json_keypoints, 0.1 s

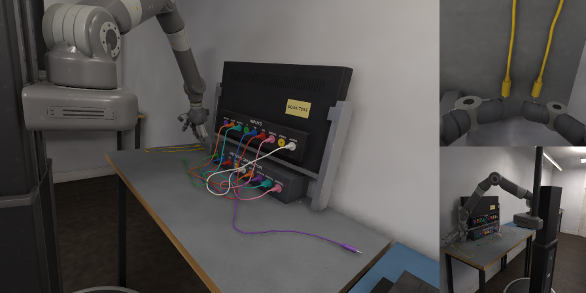R 538 486 63, 23 17 -96, -12 98 14, 17, tips 0 -21 157, 30 125 157, 0 19 160, -30 124 157. Base. Camera 93 -637 391, 43 85 -28, 90 -42 11
{"arm": {"points": [510.5, 465.8, 178.5, 540.0, 467.7, 60.8, 535.4, 503.9, 66.0], "thumb": [0.0, -21.0, 157.5], "index": [30.3, 124.5, 157.2], "middle": [0.0, 19.1, 159.6], "ring": [-30.3, 124.4, 156.8]}, "base": [0.0, 0.0, 0.000]}

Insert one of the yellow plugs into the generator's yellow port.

{"arm": {"points": [502.9, 465.5, 158.6, 533.2, 467.2, 41.0, 528.8, 503.5, 46.2], "thumb": [0.0, -21.3, 157.6], "index": [30.3, 124.2, 157.5], "middle": [0.0, 19.2, 159.6], "ring": [-30.3, 124.0, 157.0]}, "base": [-0.1, 0.0, 0.000]}
